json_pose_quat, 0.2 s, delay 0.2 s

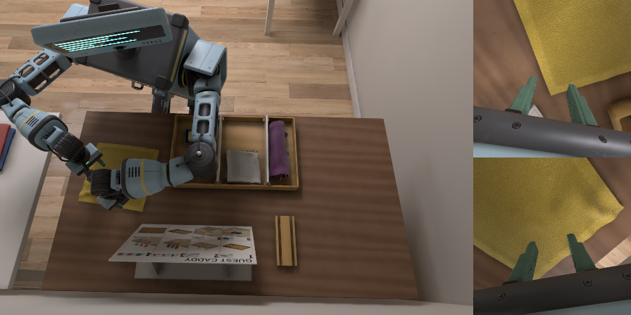R 477 -61 73, -1 1 -100, 93 -36 -1, 46. L 549 104 74, 0 -1 -100, -93 36 0, 46. Base. Camera 682 579 1157, -37 -12 -92, -34 94 1
{"right": {"position": [0.477, -0.061, 0.073], "rotation": [0.006, -0.825, -0.565, 0.000], "gripper": 0.046}, "left": {"position": [0.549, 0.104, 0.074], "rotation": [0.003, 0.564, -0.825, 0.003], "gripper": 0.046}, "base": [0.000, 0.000, 0.000]}

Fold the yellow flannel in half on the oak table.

{"right": {"position": [0.448, -0.049, 0.074], "rotation": [-0.002, -0.891, -0.455, 0.004]}, "left": {"position": [0.549, 0.083, 0.075], "rotation": [0.001, 0.455, -0.891, -0.003]}}
